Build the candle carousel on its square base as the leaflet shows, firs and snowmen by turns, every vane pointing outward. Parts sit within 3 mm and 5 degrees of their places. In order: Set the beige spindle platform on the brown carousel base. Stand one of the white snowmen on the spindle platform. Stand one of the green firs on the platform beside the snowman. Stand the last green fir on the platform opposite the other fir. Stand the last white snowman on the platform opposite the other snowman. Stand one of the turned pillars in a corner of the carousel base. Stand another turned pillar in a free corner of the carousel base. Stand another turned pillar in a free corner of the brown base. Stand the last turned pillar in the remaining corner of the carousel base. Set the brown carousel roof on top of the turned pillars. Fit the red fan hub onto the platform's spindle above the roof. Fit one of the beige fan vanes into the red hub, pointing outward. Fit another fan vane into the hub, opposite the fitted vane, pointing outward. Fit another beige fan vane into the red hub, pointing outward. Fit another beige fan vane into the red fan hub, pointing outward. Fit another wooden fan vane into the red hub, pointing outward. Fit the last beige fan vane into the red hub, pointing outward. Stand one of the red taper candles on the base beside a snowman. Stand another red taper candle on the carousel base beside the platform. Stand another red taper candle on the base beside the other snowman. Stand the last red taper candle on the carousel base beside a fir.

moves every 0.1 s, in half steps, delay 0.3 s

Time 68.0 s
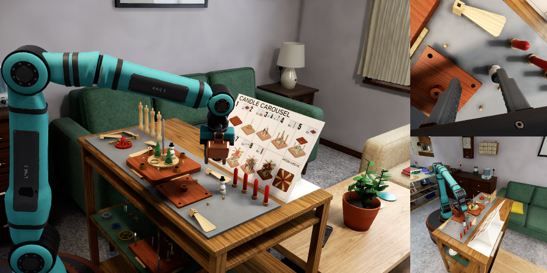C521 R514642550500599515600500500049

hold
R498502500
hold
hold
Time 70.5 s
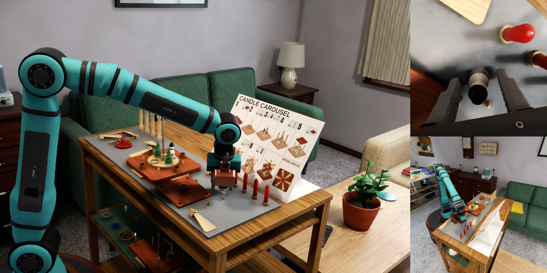C521 R519663547500599514600500498049

hold
hold
hold
R498484500500500498490
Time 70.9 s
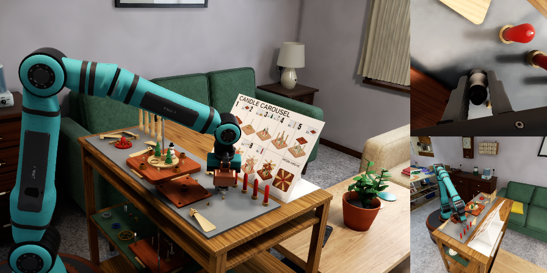C521 R519663547500599514600500498024

R494466502
R474444513
R449436525
R417446542
R395462554
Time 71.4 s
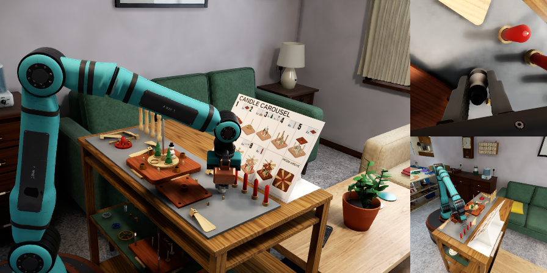C521 R518660547501599514600500498024

R381476563
R375482565
R375484565502500502500
R373486565
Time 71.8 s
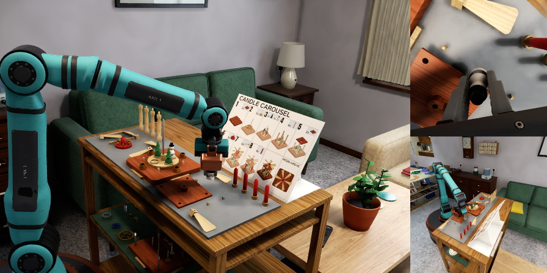C521 R506652553501599513600499498024

R373486565
R374484565
R376484567
R380486571500500500500
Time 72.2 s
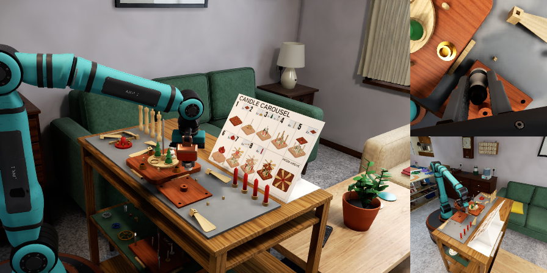C521 R486649564501599514600500498024

R392496581
R408510584
R436524570
R461534547
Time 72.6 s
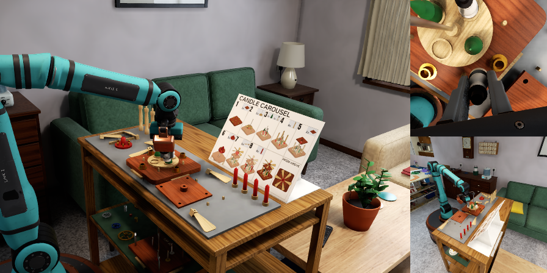C521 R467647575501599513600499498024

R483530522
R492522508
R498512502
hold
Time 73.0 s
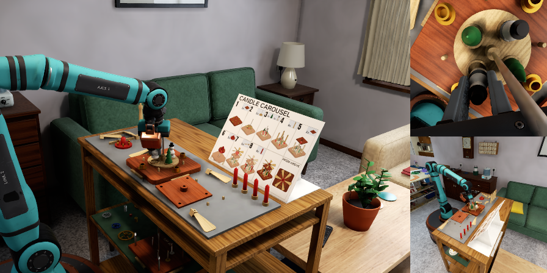C521 R456650585501599513600500498024

hold
hold
hold
hold
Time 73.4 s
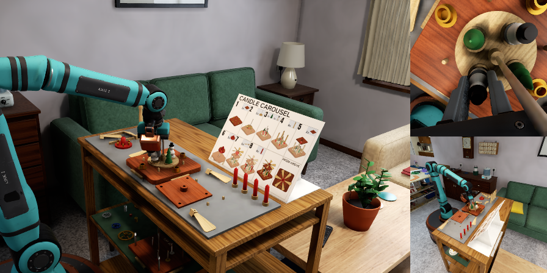C521 R456652586501599514600500498024

hold
R500502498
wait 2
R498506498
R498512498
R498518498
R498518498
R498514498
hold
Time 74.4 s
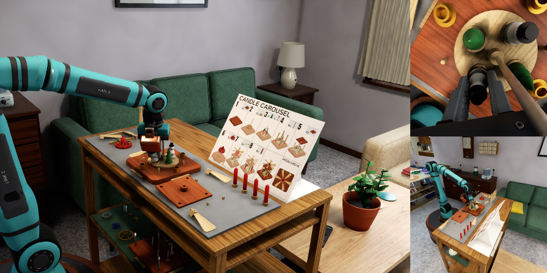C521 R456653586501599514600500498024

hold
hold
R500502500500500500510
R500502500500500500505
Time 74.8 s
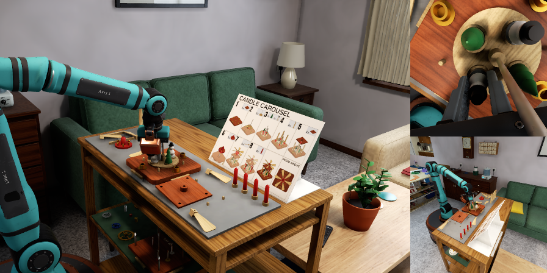C521 R456655586501599514600500498024

hold
hold
R498500498
hold
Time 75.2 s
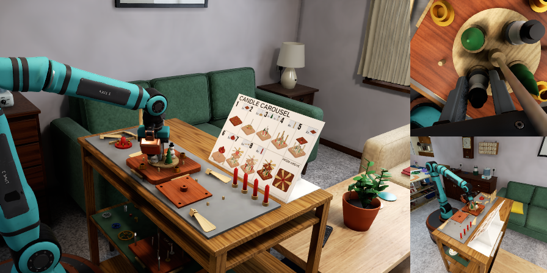C521 R456655586501599514600500498029

hold
R498484498
R498464500
R500434500
R500412500
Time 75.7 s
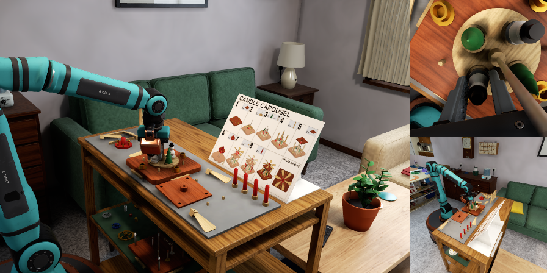C521 R456655586501599514600500498029

R500396498
R498390498
R492388500
R482394508
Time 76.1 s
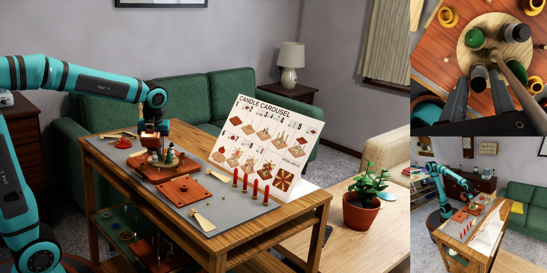C521 R456647586501599514600500498029

R465420535496500500500
R452450567494500500500
R460478601492500500500
R479490621492500500515
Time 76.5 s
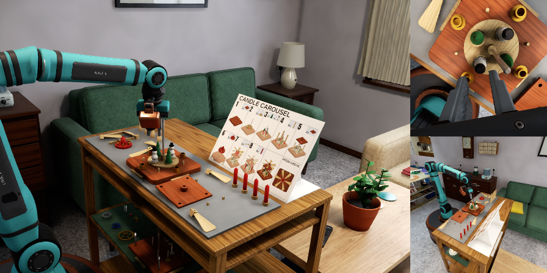C521 R455629586501599514600500498029

R499496630492500500500
R509498634492500502500
R509502634490500502500
R506504634490500502500
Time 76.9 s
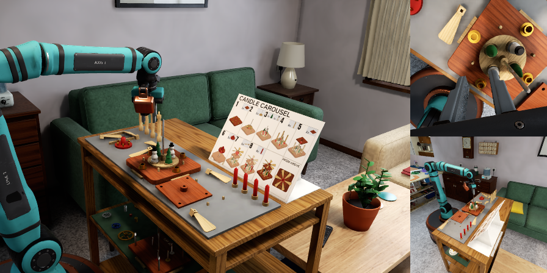C521 R450622599501600510600499498030

R502506634492500500500
R502504636494500500500
R502504636
R502506634
